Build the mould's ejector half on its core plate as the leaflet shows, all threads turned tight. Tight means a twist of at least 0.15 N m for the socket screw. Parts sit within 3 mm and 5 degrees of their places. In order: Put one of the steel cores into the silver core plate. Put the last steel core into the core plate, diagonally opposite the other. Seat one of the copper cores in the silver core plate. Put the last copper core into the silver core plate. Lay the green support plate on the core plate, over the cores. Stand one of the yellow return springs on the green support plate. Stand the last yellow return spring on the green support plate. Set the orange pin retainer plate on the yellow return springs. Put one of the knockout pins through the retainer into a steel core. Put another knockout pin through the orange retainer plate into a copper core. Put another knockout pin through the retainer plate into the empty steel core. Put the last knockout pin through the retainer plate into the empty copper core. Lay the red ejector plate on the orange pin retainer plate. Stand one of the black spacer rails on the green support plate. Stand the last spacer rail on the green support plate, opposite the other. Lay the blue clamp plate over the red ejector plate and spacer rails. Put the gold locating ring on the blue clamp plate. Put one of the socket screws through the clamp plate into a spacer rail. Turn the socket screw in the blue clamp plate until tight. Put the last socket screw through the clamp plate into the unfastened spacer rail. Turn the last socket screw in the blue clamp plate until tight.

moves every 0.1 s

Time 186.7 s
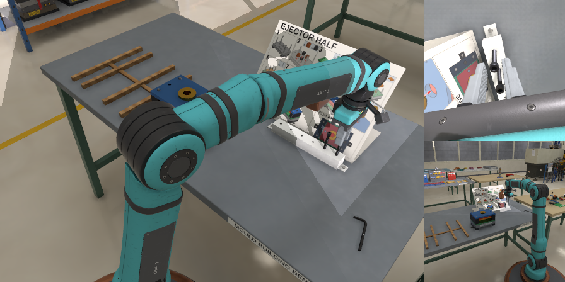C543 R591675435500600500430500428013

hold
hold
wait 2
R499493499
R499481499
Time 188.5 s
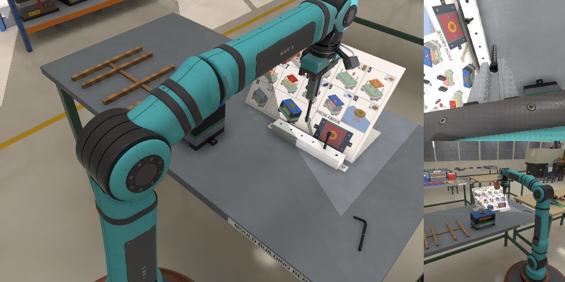C543 R565641442501600500433500426012

R431493518500498501500
R431493517
R432493517500499501500
R432493517
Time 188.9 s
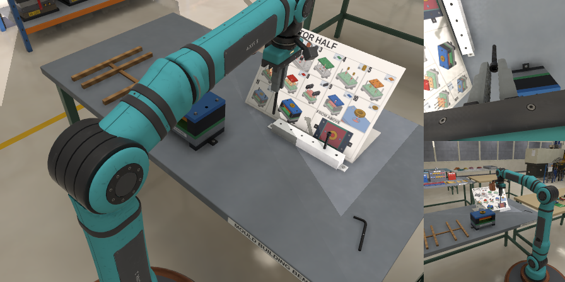C543 R540639449500600499434500425012

R431492518501498500500
R431493518
R431493518501498501500
R432493518
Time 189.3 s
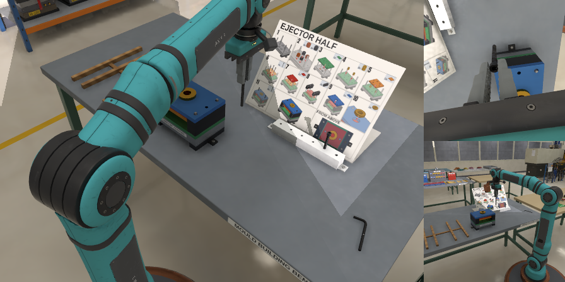C543 R518637455501600500435500424012

R433496517500498501500
R436501516
R447508513
R465517508
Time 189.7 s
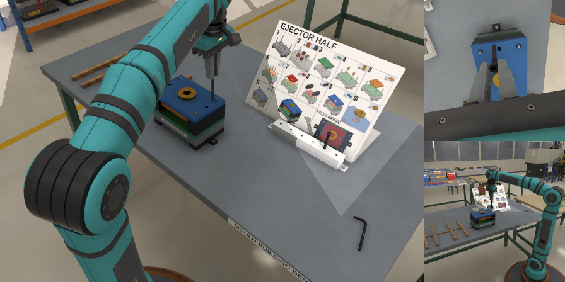C543 R500638460501600499436500423012

R482519504
hold
hold
hold
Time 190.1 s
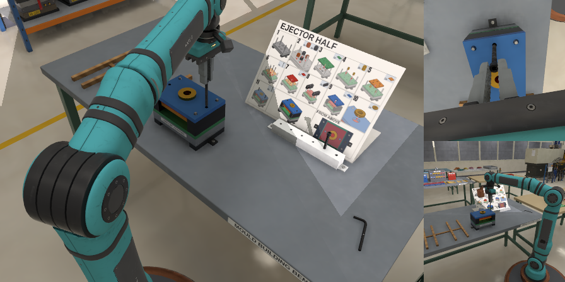C543 R495643461500600500437500423012

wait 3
R500499498
hold
hold
R500500498
R500502498
R500507498
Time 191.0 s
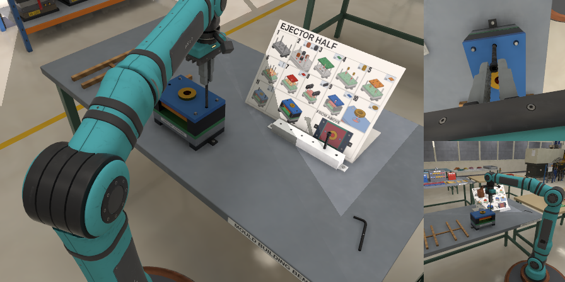C543 R496643461500600500437500423012

R500513498
R500522499
R499529499501500500500
R499534499
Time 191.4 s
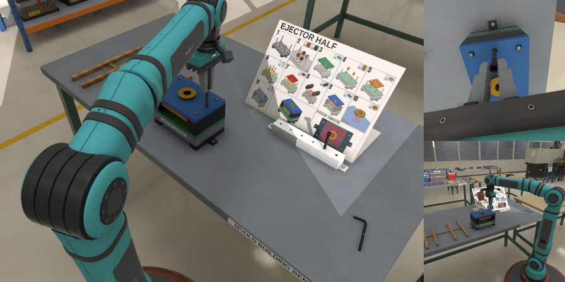C543 R496650461500600500437500423012

R499535498
R500533498
R500529498
R500519499
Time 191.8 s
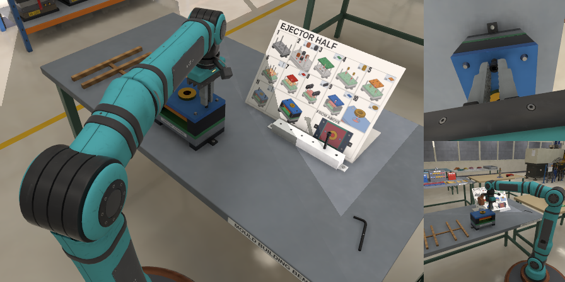C543 R496661461500600500437500423012

hold
R499502499
R499500499
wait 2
R499500499500522500500
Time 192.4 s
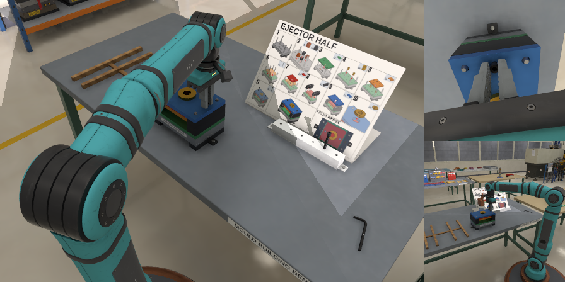C543 R496663461500600500436500423012

R499500499500546500500
R499500499500564500500
R499500500500571500500
R499500500500573500500
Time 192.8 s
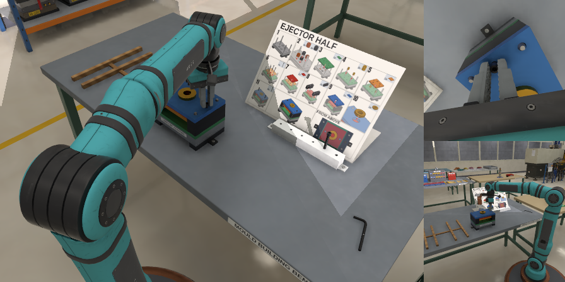C543 R496664461500600500404500471012

R500500500500573500500
R500500500500573500500
R500500500500573499500
R500500500500574499500
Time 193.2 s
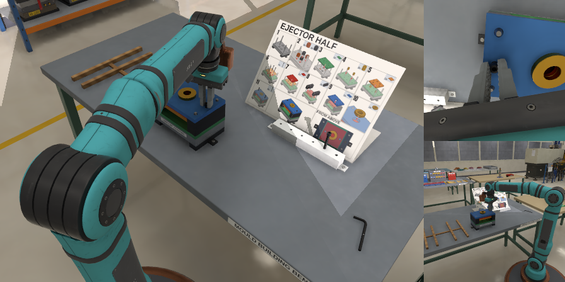C543 R496664461500600500413500550012

R500500500500574499500
R500500500500574499500
R501500500500574499500
R501500500500574499500
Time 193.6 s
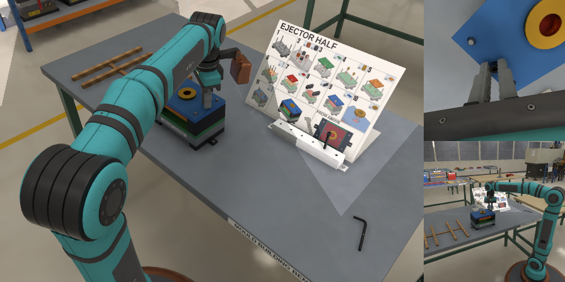C543 R495664461500600500479500598012

R501500499500573499500
R501500499500573499500
R501500499500573500500
R501500499500574500500
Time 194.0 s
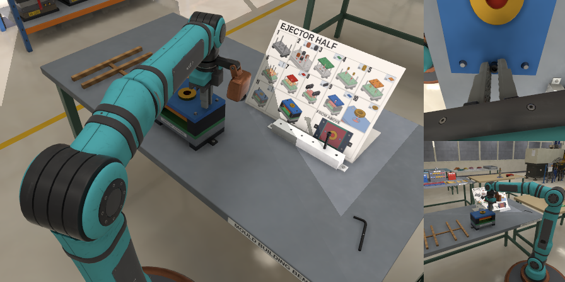C543 R496664461500600500557500582012

R501500499500574500500
R501500499500574500500
R501500498500570500500
R501500498500551500500
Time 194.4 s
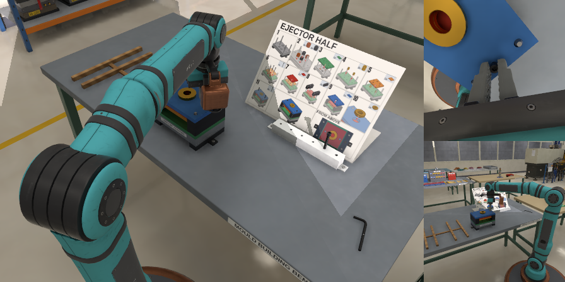C543 R496664461500600500599500514012

hold
hold
hold
hold
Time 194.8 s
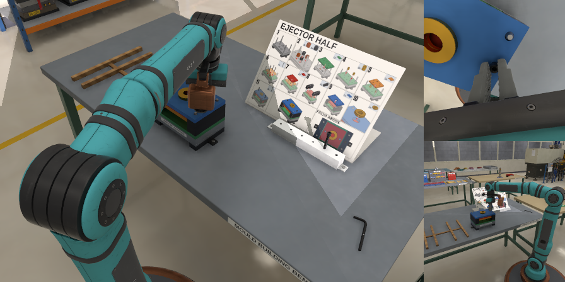C543 R496664461499600500599501490012

hold
R501500498499478499510
R501500499499454499509
R501500499500435499500
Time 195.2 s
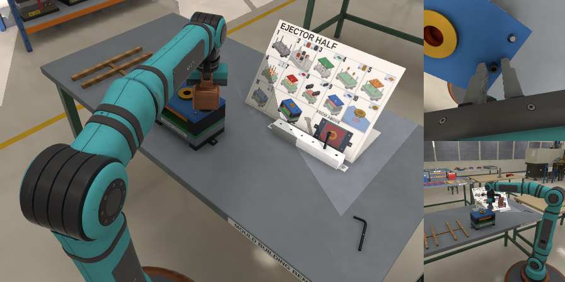C543 R496664461500600500600500509021

R499499499500429500500
R499498499500427500500
R499498499500427500500
R499498499500426500500
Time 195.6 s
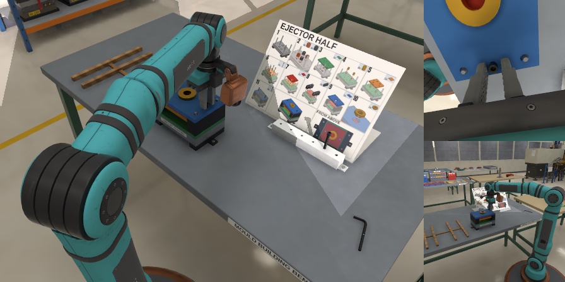C543 R496664461500600499562501579021

R499499499501426500500
R499499499501426500500
R500499498501427500500
R500498498500427500500
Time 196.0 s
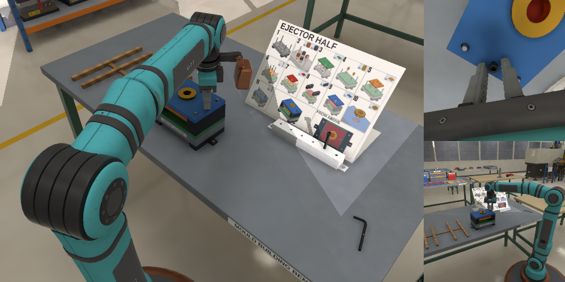C543 R496664461500600500483500599021

R500498498500427500500
R499498499500426500500
R499499499501426500500
R499499499501426500500
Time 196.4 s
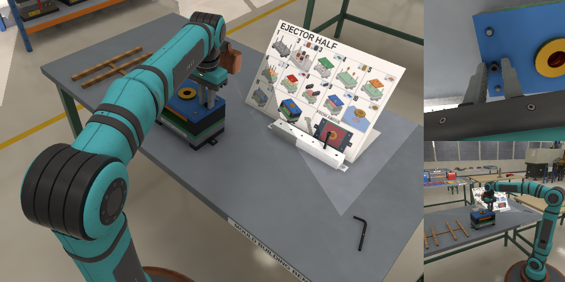C543 R496664461500600499422500562021

R500499498500427500500
R500499498500427500500
R500498499500427500500
R500498499500426501500
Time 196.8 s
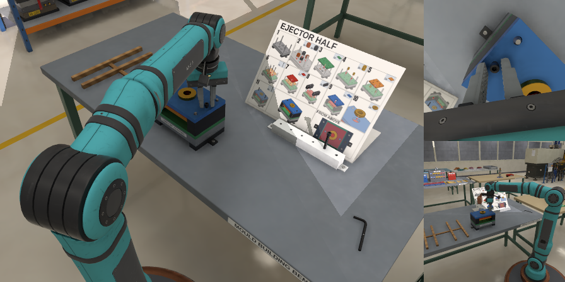C543 R496664461500600500404500474021

R500498499500426501500
R500499499500426500500
R499499499500426500500
R499499498500427500500
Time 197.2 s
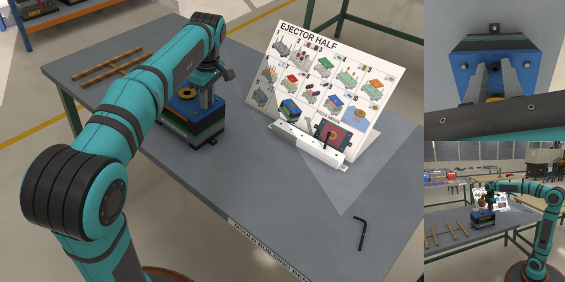C543 R496664461500600500455500411021

R500499498500427500500
R500499499500427500500
R500498499500426500500
R500498499500426500500
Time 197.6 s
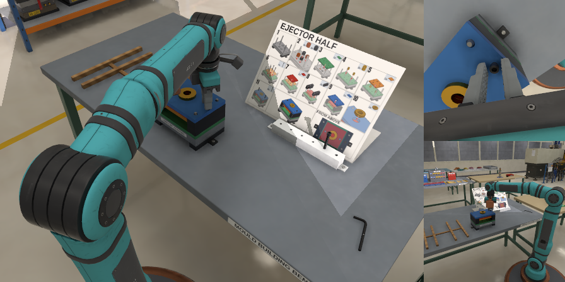C543 R496664461500600500536500407021

R500498499499430500500
R499499499499450500500
R499499499500472500500
hold
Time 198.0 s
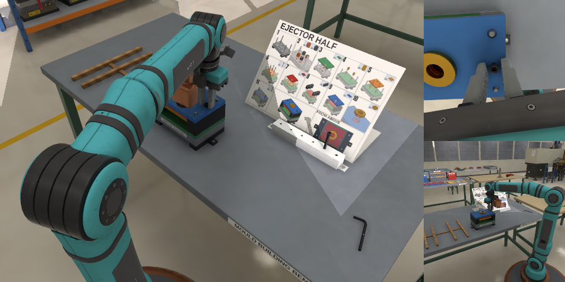C543 R496664461500600500584500446021

hold
hold
hold
R500499499500523500479
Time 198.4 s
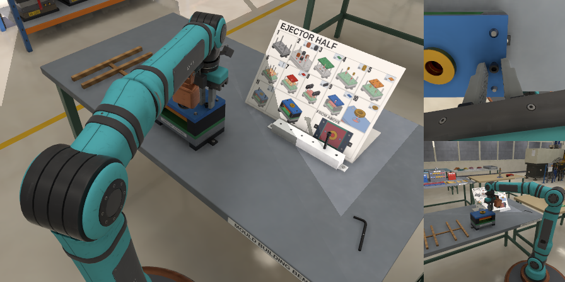C543 R496664461500600500586500448021

R500499499500547500500
R500499498500565500500
R500499499500571500500
R500499499500573500500
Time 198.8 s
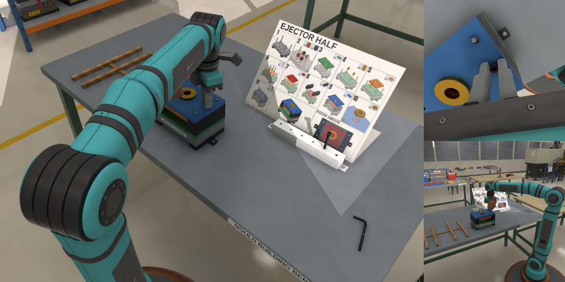C543 R496664461500600500532500405012

R500499499500574500500
R499499499500574500500
R499499499500574500500
R499499499500573500500
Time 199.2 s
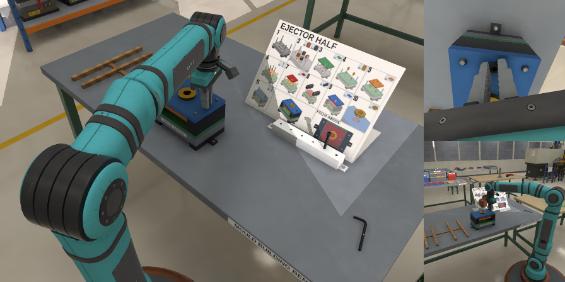C543 R496664461500600500451500413012

R499499499500573500500
R500499499500573500500
R500499500500574499500
R500499500500574499500
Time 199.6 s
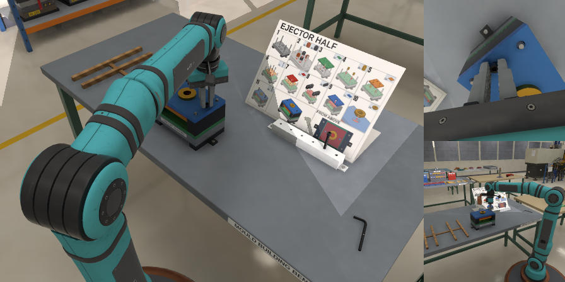C543 R496664461499600499405499468012

R500499500500574499500
R500499500501574499500
R500499500501574499500
R500499500501573499500
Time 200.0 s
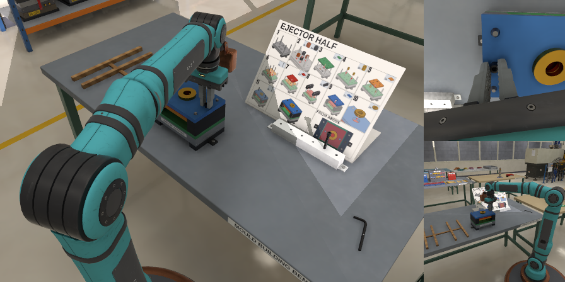C543 R496664461499600500418500558012

R500499500500573499500
R500499500500573499500
R501499500500574499500
R501499500500574499500
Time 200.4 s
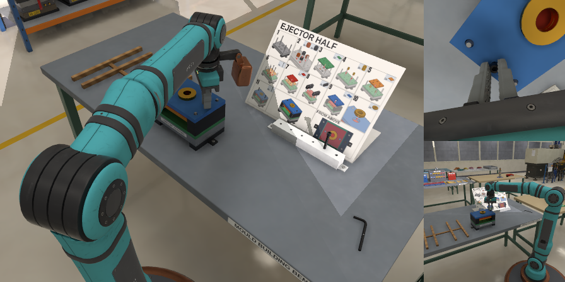C543 R495664461500600500488500599012

R501499500500574499500
R501499499500573499500
R501499499500573500500
R501499499500574500500
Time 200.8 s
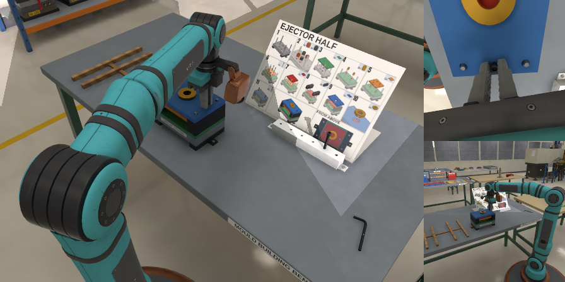C543 R496664461500600500565500576012

R501499499500574500500
R501499499500574500500
R501499499500570500500
R501499499500550500500
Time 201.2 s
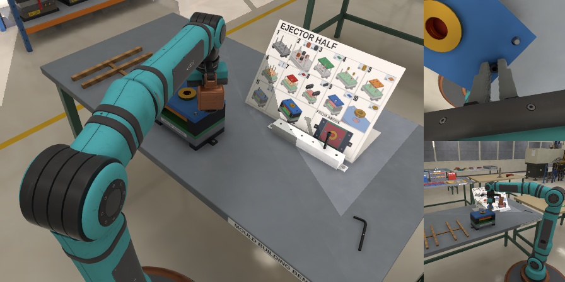C543 R496664461500600500600500505012

R500499499500528500500
hold
hold
hold
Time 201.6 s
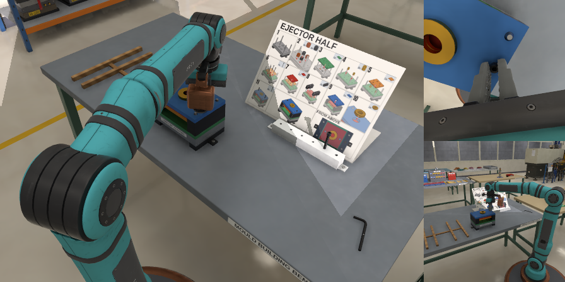C543 R496664461500600500599500488012

hold
R501499499500476500510
R501499499500453500509
R501499499500435500500
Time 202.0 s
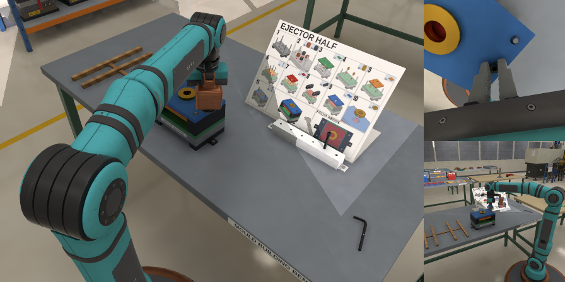C543 R496664461500600500600500508012

R501499499500428499500
R501499499500426499500
R501499499501425499500
R499499499501426500500
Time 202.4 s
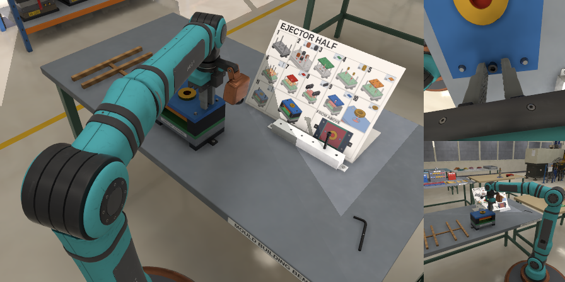C543 R496664461500600500553500585021

R498499498501426500500
R499499498500426500500
R499499499500426500500
R500498499500426500500
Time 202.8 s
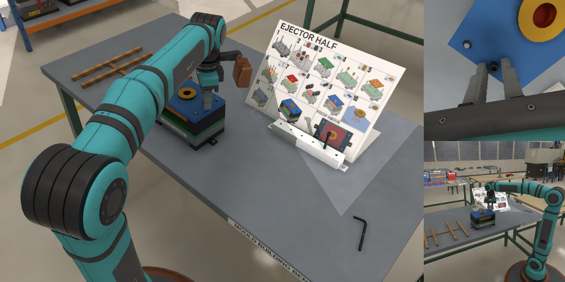C543 R496664461500600500473500596021

R500498499501427500500
R500498498501427500500
R499499498501427500500
R499499498500426500500
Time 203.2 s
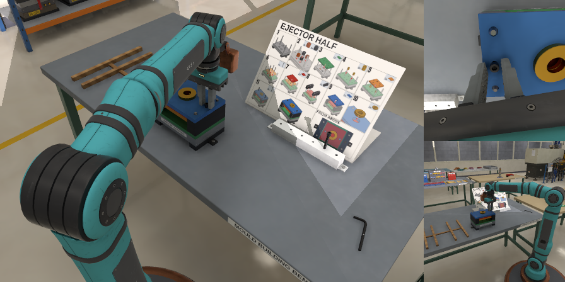C543 R496664461500600500411500545021

R499499499500426500500
R500499499500426500500
R500499499500427500500
R500499499500427500500
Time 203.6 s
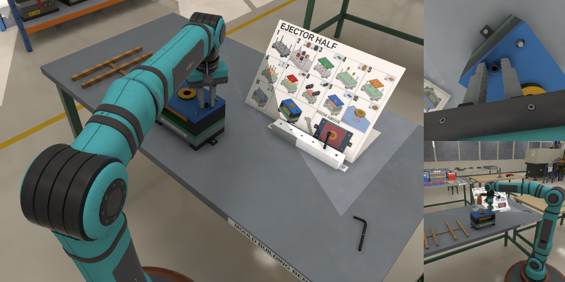C543 R496664461500600500407500464021

R500499499500427500500
R500499499500426501500
R500498499500426501500
R500498499500426501500
